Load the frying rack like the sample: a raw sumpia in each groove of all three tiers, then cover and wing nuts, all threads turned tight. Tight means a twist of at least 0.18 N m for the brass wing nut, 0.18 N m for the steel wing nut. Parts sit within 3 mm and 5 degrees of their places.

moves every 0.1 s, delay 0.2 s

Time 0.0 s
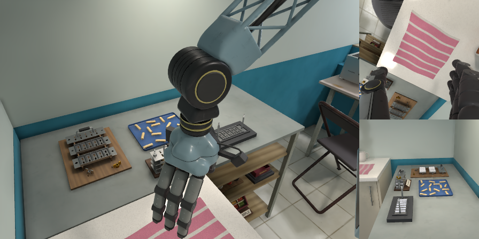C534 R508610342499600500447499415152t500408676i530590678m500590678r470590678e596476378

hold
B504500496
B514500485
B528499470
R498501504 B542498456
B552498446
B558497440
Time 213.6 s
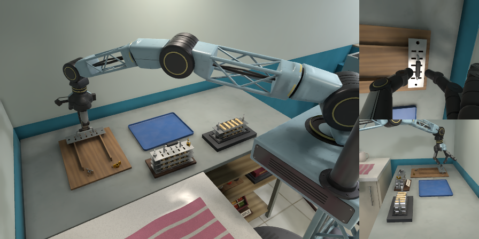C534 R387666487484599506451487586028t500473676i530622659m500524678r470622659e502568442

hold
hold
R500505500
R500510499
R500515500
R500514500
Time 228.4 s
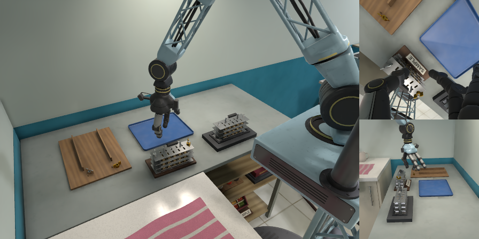C534 R473656458497600502537500593047t500464676i530625656m500534678r470625657e539494432

R447511477499515499500e468528481
R448511477500514499500e470529482
R453512480500513500500e472529483
R460515482500511500500e475529485
R469519487500509500500
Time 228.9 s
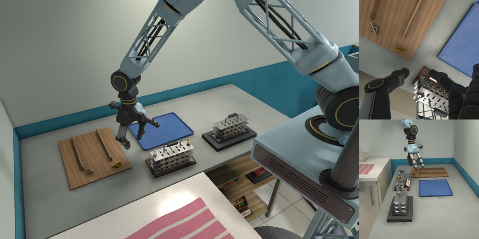C534 R444662446499600501561500580047t500464676i530625656m500534678r470625657e522510421

R478522492500506500500
R487522495500503501500
R494520497
R499515499500501501500
R500510500
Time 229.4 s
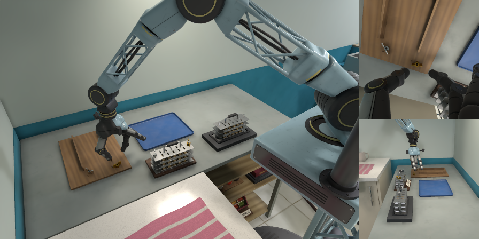C534 R434672441500600500568499573047t500464676i530625656m500534678r470625657e512523418

R501506500
hold
hold
hold
hold
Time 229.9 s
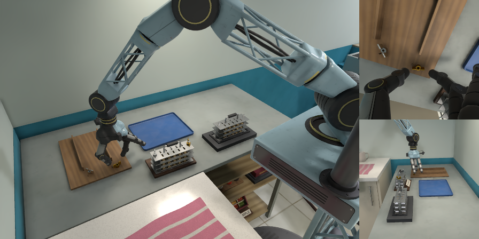C534 R434676441500600500569500573047t500464676i530625656m500534678r470625657e511524418

hold
R500504499
R500510498
R500514498
R500515500
R500511500
R500507500
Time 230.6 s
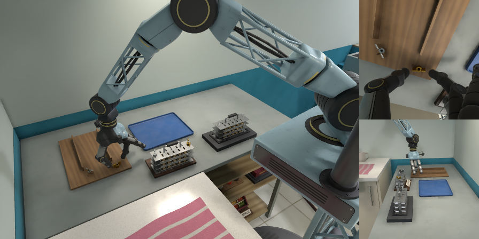C534 R433680440500600500569500573047t500464676i530625656m500534678r470625657e509528418

hold
hold
hold
hold
hold
Rt500503500m500496500
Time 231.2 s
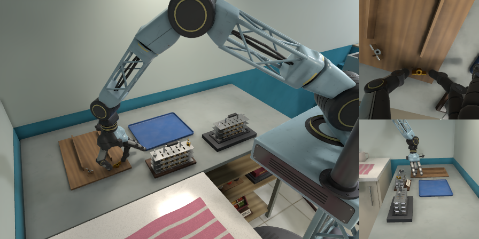C534 R433683440500600500569500573046t500464676i530625656m500534678r470625657e509529418

Rt500505500m500495500
R501500500m500495500
Rt500505500m500495500
Rt500505500m500496500
Rt500503500i500498502m500495499r500499501
Rt500505498i500493506m500491497r500493506
Rt500506498i500493506m500488496
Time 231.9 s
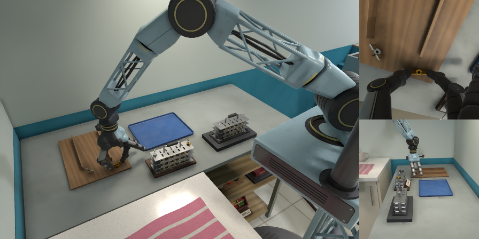C534 R434683440500600500569500573035t500470676i530625656m500528678r470625657e509529418

R500496500i500492506r500492506
R500490500t500507498i500492506m500488497r500492506
R500481500i500492506r500492506
R500472500i500492505m500489497r500492505
R501462500i500492505r500492505
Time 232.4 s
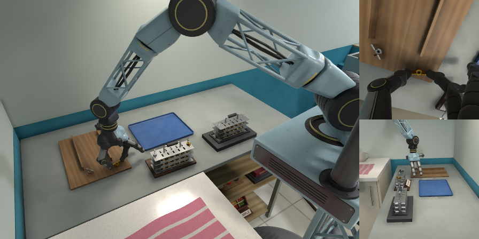C534 R434680440500600500569500573033t500470675i530614665m500527678r470614665e510526418

R501452500i500492505r500492505
R505450502499498499500i500492505r500492505
R510455505499496499500i500492505r500492505
R518465509500493499500
R526474511500489500500
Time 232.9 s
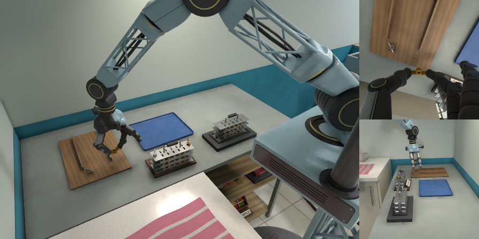C534 R435658441500600500567500574033t500470675i530602673m500527678r470602673e520511417

R534484514500486500500
R542492519500482499500
R548498521499480499500
R551499522499479499500e528479527
R552500522500478499500
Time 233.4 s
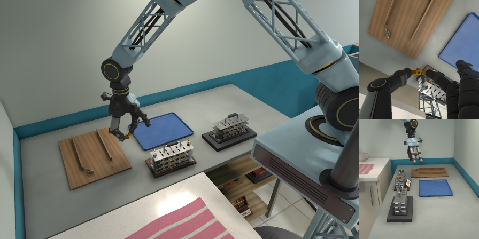C534 R452648448499600500546500589033t500470675i530598676m500527678r470598676e533498424

R551500522500478499500
R551500521499479499500
R552499522499479499500
R552499522499479500500
R551500522500478500500
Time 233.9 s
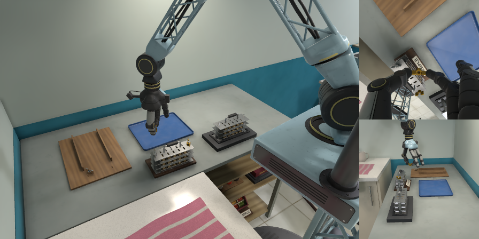C534 R480648460500600500507500600033t500470675i530598676m500527678r470598676e549488436

R551500522500478499500
R551500522500479499500
R551499522499479499500
R552500522499479499500
R550500521500479499500
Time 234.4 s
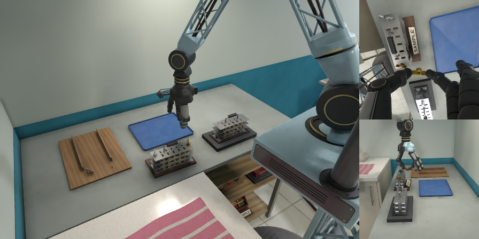C534 R507648472499600500467499594033t500470675i530598676m500527678r470598676e566481447

R548500520500479499500
R545500519499481499500
R540501517499484500500
R534502515500486500500e524498513
R527503511500488500500
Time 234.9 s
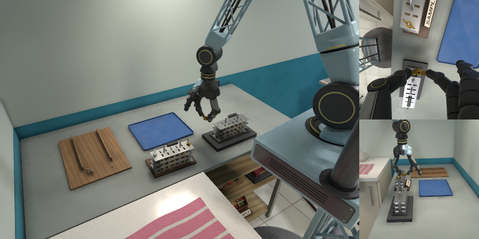C534 R533648483500600500434500576033t500470675i530598676m500527678r470598676e582478455

R521506509500491499500
R516508507500494499500
R509509504500496500500
R504508502
R502506501
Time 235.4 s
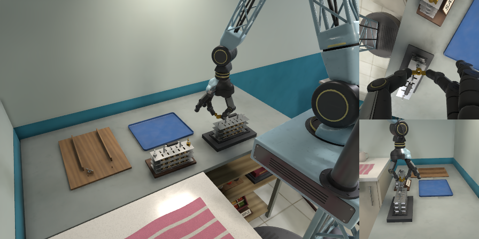C534 R545651488500600500422500562033t500470675i530598676m500527678r470598676e588479460

R500502500
hold
hold
hold
hold
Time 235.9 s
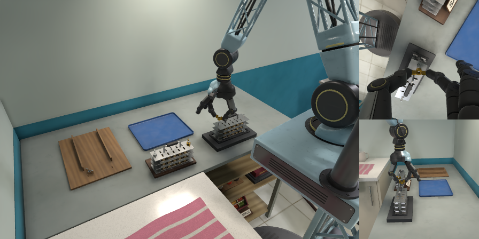C534 R546653489500600500421500562033t500470675i530598676m500527678r470598676e587480461

R500501499
R499502498
R499504497
R499504497
R499504498
R500503499
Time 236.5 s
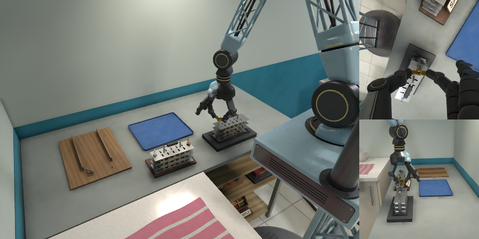C534 R545655488500600500422500562033t500470675i530598676m500527678r470598676e585480462

R501502500
R501502501
R501503501
R501503501
R501502501
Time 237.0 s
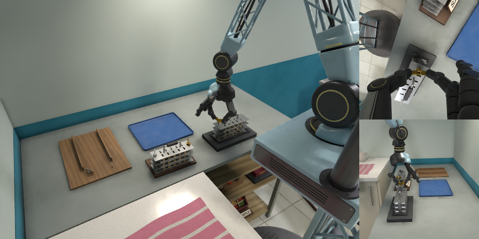C534 R546656488500600500421500562033t500470675i530598676m500527678r470598676e584481463

R500503500
R500504500
R500504500
R500504499
R500503499
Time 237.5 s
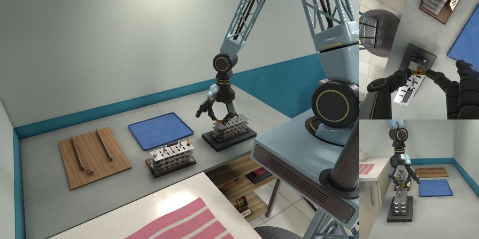C534 R546658488500600500421500562033t500470675i530598676m500527678r470598676e583482464

R500502500
R500502500
R500502500
R500502500
R500502500
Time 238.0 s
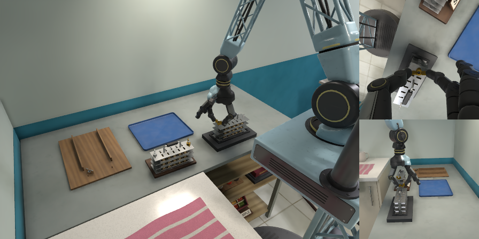C534 R546660488500600500421500562033t500470675i530598676m500526678r470598676e582483465

R500502500
R500502500
R500502500
R500500500
hold
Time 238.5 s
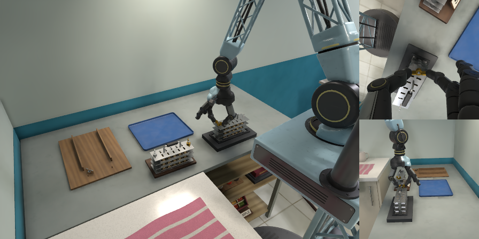C534 R546661488500600500422500562033t500470675i530598676m500526678r470598676e581484465

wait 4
R499500499500502500500
R499499500501515500500
R499499500501529500500
R499500500500536500500
R500500501500536500500
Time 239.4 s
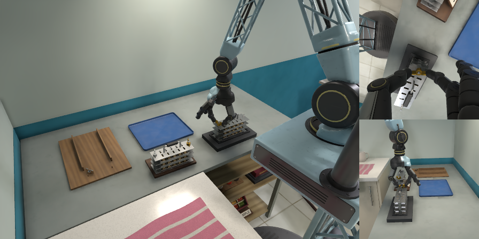C534 R546660488500600501431499573033t500470675i530598676m500526678r470598676e579484463

R500499500500523500500
hold
hold
Rt500506498m500492498r500500499
Rt500502500m500497500r500500499
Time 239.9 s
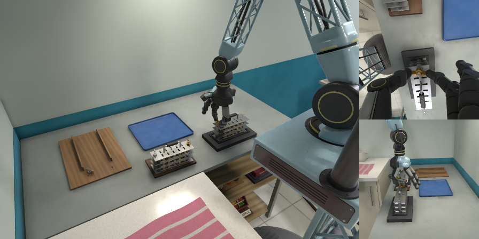C534 R546660488500600500466500594033t500470675i530598676m500526678r470598676e576483460

Rt500499500m500501500r500501500
Rr500501500
Rt500499500
Rt500499500m500501500
Rt500497500m500503500
Rt500497500
Ri500505497m500503500r500505498
Rt500499500i500514491r500515491
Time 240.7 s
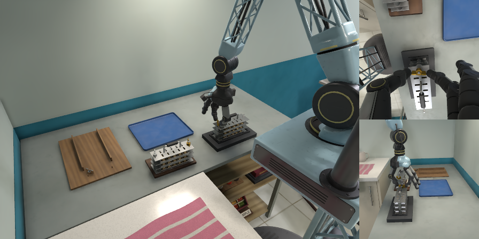C534 R546660488500600500466500594039t500467676i530598676m500530678r470598675e576483460

R501500501i500520487r500515491
R507500505i500518487r500511492
R512499510500500499500i500513490r500510492
R509499514i500508494r500509492
R502499513r500509492
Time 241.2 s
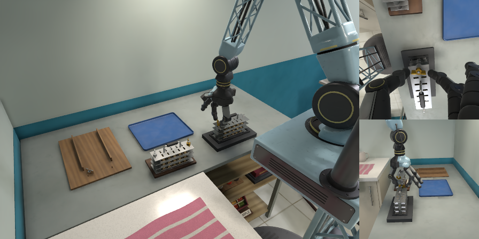C534 R547660489500600500466500594043t500466676i530618662m500532678r470614666e578483462

R494500504i500502498r500506495
R488500494i500501499
R482500492
R477500497
R478500507
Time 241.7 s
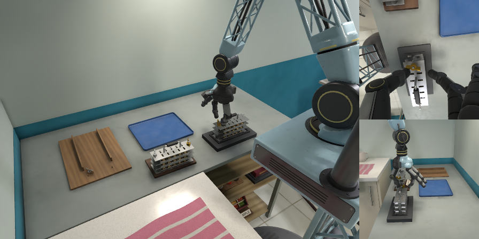C534 R546660492501600500466500594043t500466676i530624657m500532678r470624657e576484462

R483500515
R493501521
R503501523
R513500519
R520499511t500502500
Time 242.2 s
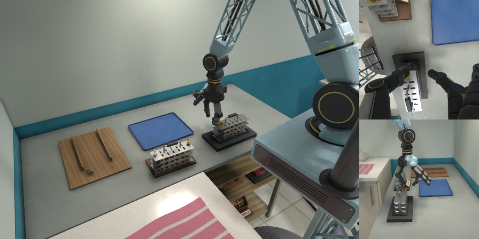C534 R538660499501600500466500594045t500464676i530625657m500532678r470624657e574487465

R523499501t500502500
R522500491500500500500t500501500
R515500482
R506500477
R495501478t500498500
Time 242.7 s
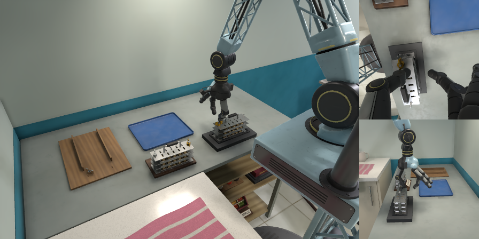C534 R548660499500600500466500594041t500468676i530625657m500532678r470624657e579485465

R485501482t500497500
R478500491
R476500500t500497500
R480500512
R487500519
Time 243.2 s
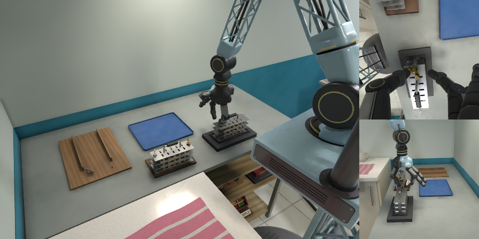C534 R542660491501600500466500594044t500465676i530625657m500532678r470624657e573485461

R497500523t500501500
R507500522t500502500
R516500515t500503500
R523500507t500504500
R523500496
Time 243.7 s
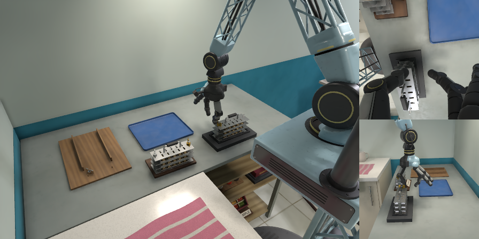C534 R540660501501600500466500594046t500463676i530625657m500532678r470624657e575487466

R520500486
R511500479
R501500477
R490500480t500497501
R481500486
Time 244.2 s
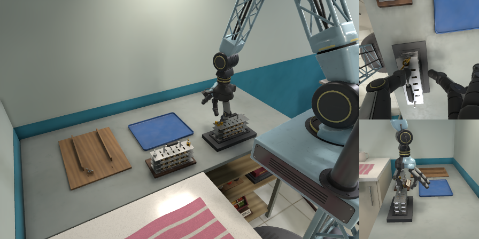C534 R549660496500600500466500594040t500468675i530625657m500532678r470624657e578484463

R477500495t500496501
R477500506e493505504
R483500517
R492501522t500500499
R503500522t500502499
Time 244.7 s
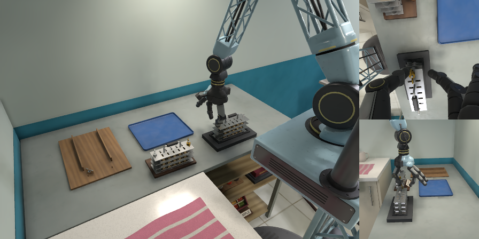C534 R539660493501600500466500594045t500463677i530625657m500532678r470624657e573486463

R512500519
R520500512t500504499
R524500502
R522500490
R516500482
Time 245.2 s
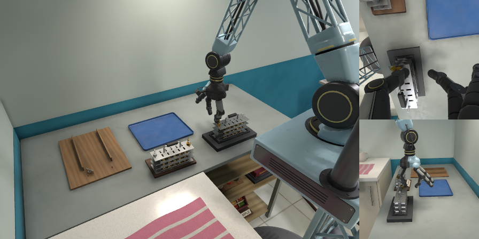C534 R543661502500600500466500594043t500465676i530625657m500532678r470624657e578487467

R505500478
R495500478
R486500483t500497501
R479500490
R477500501t500497501
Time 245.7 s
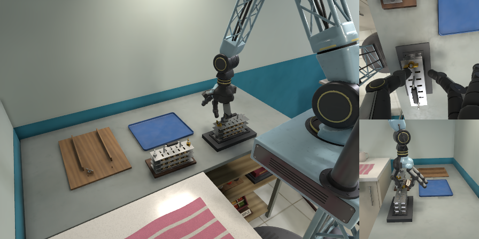C534 R546661492500600500466500594041t500467675i530625657m500532678r470624657e576484462

R479501511
R487501519
R497500523
R508499521
R516500516t500503499
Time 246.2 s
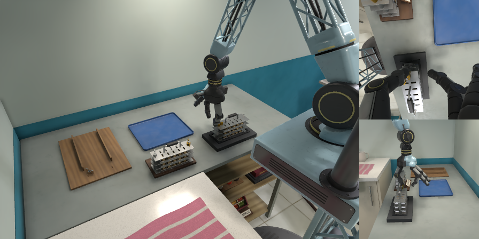C534 R538661496501600500466500594046t500462677i530625657m500532678r470624657e573487465

R522500507
R524500497t500503499
R519500486
R512500480
R503500479t500498501
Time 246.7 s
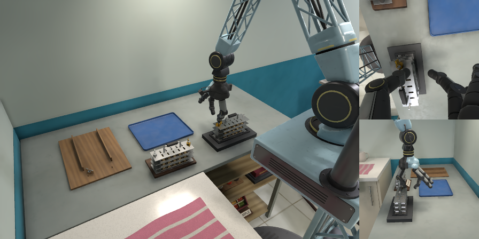C534 R547661500500600500466500594041t500467675i530625657m500532678r470624657e579486466

R497501482500498500500t500497501
R493500489500490500500
R494500493499479500500t500497501
R496500494499468500500t500496501
R497500493499461500500
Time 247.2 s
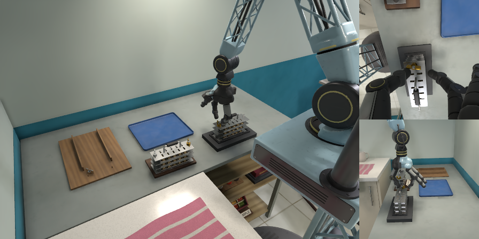C534 R547661492500600500456500590042t500467675i530625657m500532678r470624657e578484463

R498500492500462500500t500499500
R500500493500469500500t500501500
R501499496500482500500
hold
hold
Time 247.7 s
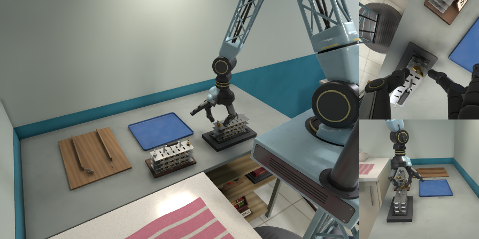C534 R546661488501600500412500547044t500465676i530625657m500532678r470624657e581484465

hold
hold
Rt500504500m500496500
R500500499t500508500m500493500
Rt500511500m500490500
Rt500504500m500497500
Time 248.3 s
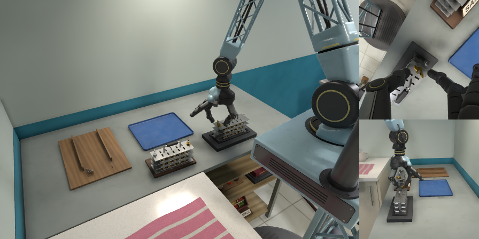C534 R546661488501600500411500546037t500468676i530625657m500529678r470624657e581484466

Rt500506498i500498502m500491497r500498502
Rt500502500i500500501m500498500r500501500
Rt500505500m500496500
Rt500502500m500498500r500500499
Rt500510497i500497502m500485495r500496503
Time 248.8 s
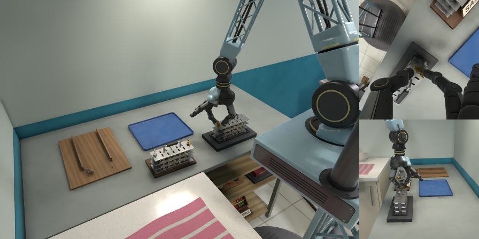C534 R546661488501600500411500546021t500476676i530624658m500521678r470625657e581484465

Rt500501500i500501499m500499500r500501499
Rt500505499i500501499m500494499r500503498
Rt500504499i500498502m500496499r500499501
R500500500500507500500t500503500i500494505m500498500r500494505
R500500500500519500500t500501500i500495504m500501500
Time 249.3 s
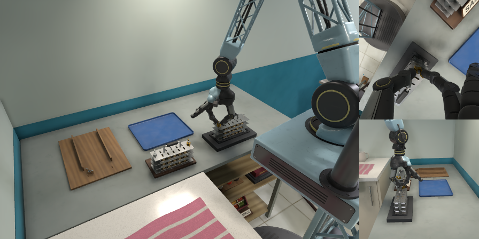C534 R546661488501600500412500547009t500482675i530619662m500514676r470620661e581484465

R500500500500527500500i500498501r500497502
R500500500500530500500i500501499
R500500500500529500500t500500501i500503497m500500501r500502498
R500500500501526500500i500506495m500501501r500505496
R500500500501524500500i500507494r500508494
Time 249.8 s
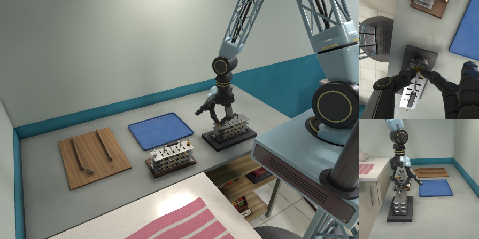C534 R546661488501600500441501580011t500481675i530612667m500516677r470612668e578484462

R500501500500523500500i500508493m500501500
R500501500500523500500t500500499i500509493r500507494
R500501500500523500500
R500501500501523500500i500507494r500503497
R499500500501523500500i500504496r500504496
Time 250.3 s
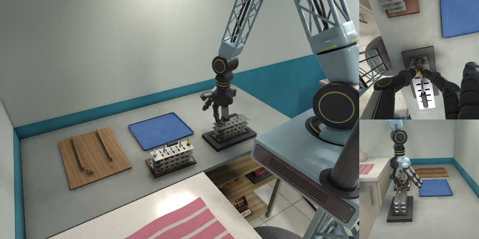C534 R546661488500600500481500598014t500480676i530618663m500518677r470618663e574483459

R499500500500524500500
R500500500500524500500e495501496
R500500500500523500500t500501500m500498500
R500500500501523500500i500504497m500497499r500504496
R500500500501518500500i500503497r500503497
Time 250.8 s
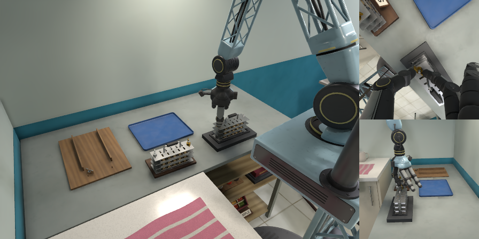C534 R546661488500600500528500596015t500480675i530617663m500518678r470617664e571483456

R500501500500509500500m500497499
Ri500502498m500498499
Rt500501500r500506495
Ri500505495m500498500
hold
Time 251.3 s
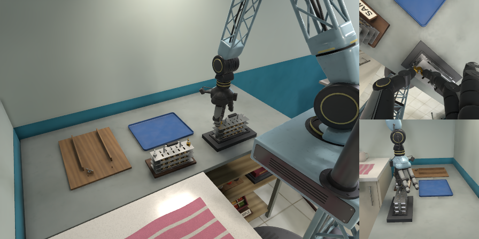C534 R546661488500600500539500592016t500480676i530616665m500519678r470615665e570483455

Rm500497499
hold
Rm500498499
R500500500500495499500i500503498m500499500r500502498
R500500500500485500500t500500501i500501500m500500501r500501500
R500501500500481500500t500499500m500501500r500501500
R500501501500485500500t500498500m500501500
R499497500500492500500m500502500
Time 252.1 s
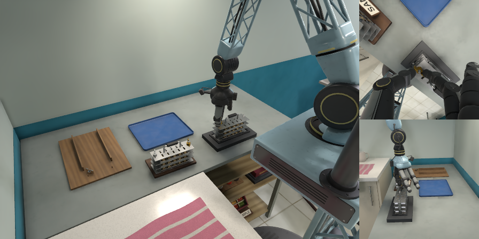C534 R546661488500600500525500597016t500480676i530616664m500519678r470616664e571483456

R500490500500497500500t500495500i500505496m500505500r500503497
R500481499t500492500i500507494m500508500r500506495
R497472498t500489500i500506495m500510500r500505496
R490468496t500488500i500505495m500511500r500505496
R483469493500499500500i500505496r500504496
